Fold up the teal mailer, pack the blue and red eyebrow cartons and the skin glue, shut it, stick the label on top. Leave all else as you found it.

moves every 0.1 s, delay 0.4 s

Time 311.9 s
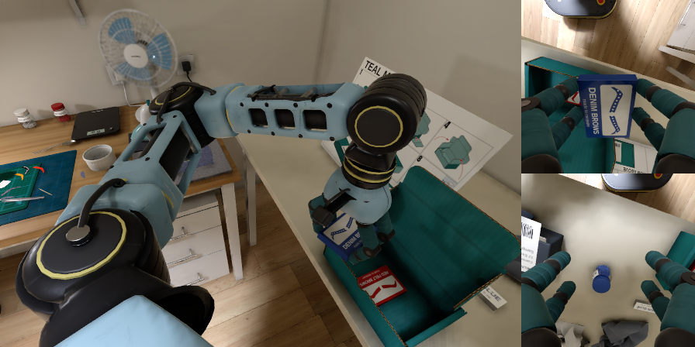C542 R591591242500600500435500576077t519454631i519546631m481546631r481454631e613554170 L536591307500600500435500576054t518534630i519464631m481465631r481535631e472556339 E550542

hold
hold
hold
E487503
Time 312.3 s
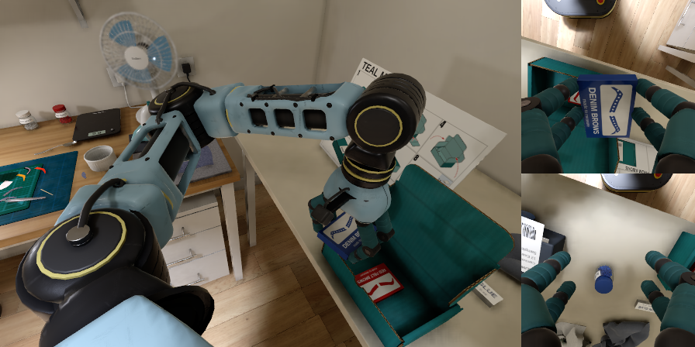C542 R591591243500600500435500576077t519454631i519546631m481546631r481454631e613554172 L536591308500600500435500576054t518534630i519464631m481465631r481535631e471556341 E550542

E460507
E426513
E395518
E375521
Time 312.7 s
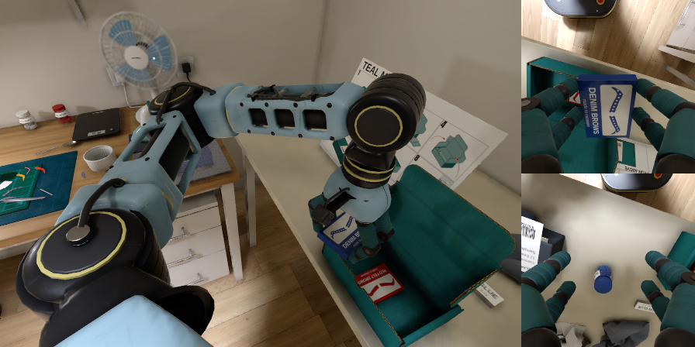C542 R591591243500600500435500576077t519454631i519546631m481546631r481454631e613554172 L536591308500600500435500576054t518534630i519464631m481465631r481535631e470556341 E550542

E371521
E384519
E412514
hold
